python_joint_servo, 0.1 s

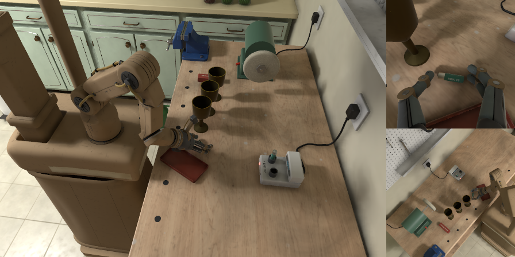R joints 19 45 141 109 63 -122, 372 49 24, 59 49 -64, 70 -71 10, 58, tips 0 -37 122, 10 36 123, -10 36 123. Torso joints 484. Camera 417 -539 740, -9 67 -74, 99 13 0
arm.servo_j([0.336, 0.791, 2.467, 1.895, 1.096, -2.124])
arm.gripper.move(0.058)
arm.move_thumb(0.000, -0.037, 0.122)
arm.move_index(0.010, 0.036, 0.123)
arm.move_middle(-0.010, 0.036, 0.123)
torso.move(0.484)

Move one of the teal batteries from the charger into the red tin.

arm.servo_j([0.337, 0.823, 2.457, 1.904, 1.110, -2.151])
arm.gripper.move(0.059)
